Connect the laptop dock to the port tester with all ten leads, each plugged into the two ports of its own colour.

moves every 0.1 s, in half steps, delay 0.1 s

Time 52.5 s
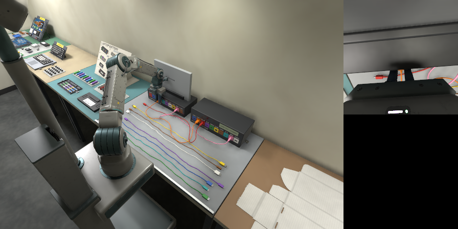C541 R475711532499600501575501434026e436607468

R499496499
R497482497500496500500
R492464494500490500500
R485456492500478500500
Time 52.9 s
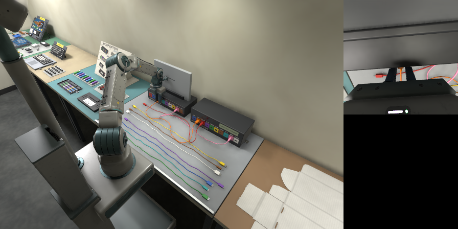C541 R475707531499600501577501436022e435604466

R476464492500466500500
R468476495500460500500
R461486496499460499500
R456494497499460499500
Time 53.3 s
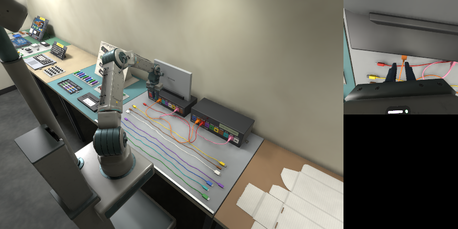C541 R468702530499600501591501458022e433598463

R456498497499460501500
R458500496499460501500
R459500497500462500500
R455502498500462500500
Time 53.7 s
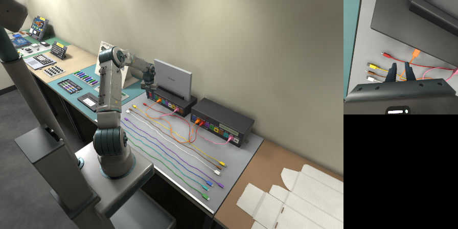C541 R460702529499600500599501485022e431596461

R456502497500460500500e482494492
R458502498500460500500
R456500497500460500500
R456500497500460500500
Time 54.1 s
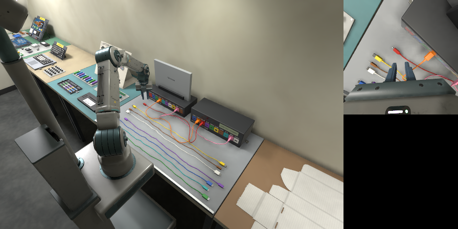C541 R450702529500600500599500513022e428594460

R458502496500460500500
R456504497500462500500
R456506497500462500500
R458506498500460500500
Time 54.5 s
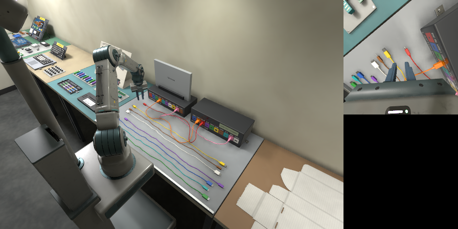C541 R442703528500600500592500540022e426593458

R459508497500460500500
R460514498500460500500
R463520499500462500500
R473528498500462500500
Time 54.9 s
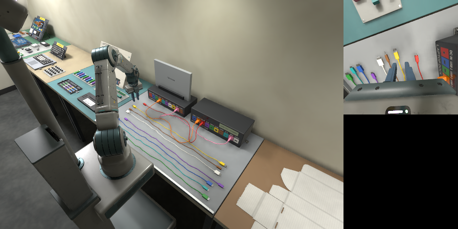C541 R433706527500600500577500564022e424594458

R483532497500466500500
R493522498500478500500
R497508500
hold
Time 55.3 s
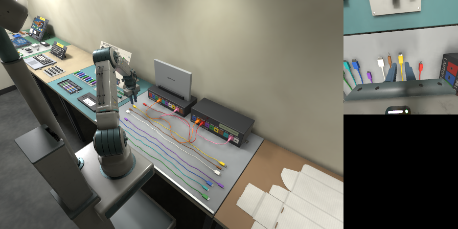C541 R431710527500600500565500576022e425595460

hold
R500518500500504500500e493510507
R501536499500506500500e491522514
R500548497
